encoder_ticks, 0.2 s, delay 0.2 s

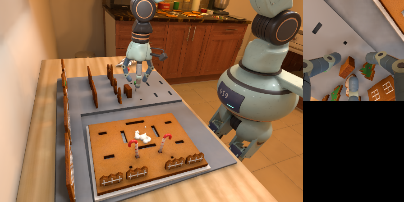R joints 10 33 103 1 38 -25, 488 -87 114, 0 0 -100, 97 24 0, 47, tips 0 -32 147, 27 16 147, -27 16 146. Torso joints 311. Base. Camera 706 514 447, -36 -75 -55, -92 37 10
2161,2422,3225,2065,2485,1765,47,0,-32,147,27,16,147,-27,16,146,311,0,0,2048

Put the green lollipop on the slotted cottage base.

2256,2439,3239,2078,2456,1652,47,0,-32,147,27,16,146,-27,16,146,311,0,0,2048
